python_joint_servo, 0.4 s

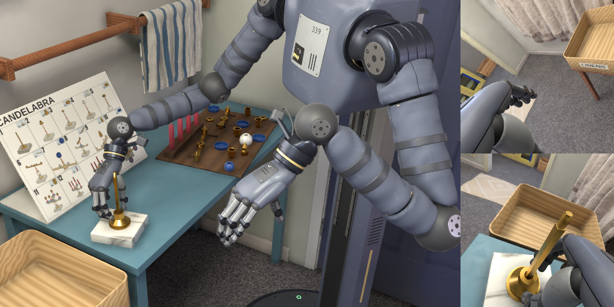R joints 21 25 -23 68 63 -54 -27, 552 -197 69, -15 26 -95, 87 50 0, 38, tips 15 20 125, 24 73 126, 7 73 125, -10 40 66, -21 39 60. L joints -4 35 5 144 30 -98 25, 386 279 312, 0 0 -100, -100 0 0, 96, tips 15 12 123, 21 -106 124, 4 -106 125, -13 -107 122, -28 -104 102. Torso joints 847. Base. Camera 735 935 882, -36 -79 -49, -91 40 3
right.servo_j([0.373, 0.437, -0.408, 1.190, 1.104, -0.936, -0.470])
right.gripper.move(0.038)
right.move_thumb(0.015, 0.020, 0.125)
right.move_index(0.024, 0.073, 0.126)
right.move_middle(0.007, 0.073, 0.125)
right.move_ring(-0.010, 0.040, 0.066)
right.move_little(-0.021, 0.039, 0.060)
left.servo_j([-0.077, 0.606, 0.093, 2.511, 0.515, -1.706, 0.432])
left.gripper.move(0.096)
left.move_thumb(0.015, 0.012, 0.123)
left.move_index(0.021, -0.106, 0.124)
left.move_middle(0.004, -0.106, 0.125)
left.move_ring(-0.013, -0.107, 0.122)
left.move_little(-0.028, -0.104, 0.102)
torso.move(0.847)
base.move(0.000, 0.000, 0.000)

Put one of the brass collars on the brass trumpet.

right.servo_j([0.441, 0.450, -0.383, 1.072, 1.177, -0.966, -0.579])
right.move_index(0.024, 0.074, 0.126)
right.move_little(-0.021, 0.039, 0.059)
left.servo_j([-0.079, 0.606, 0.095, 2.512, 0.516, -1.705, 0.431])
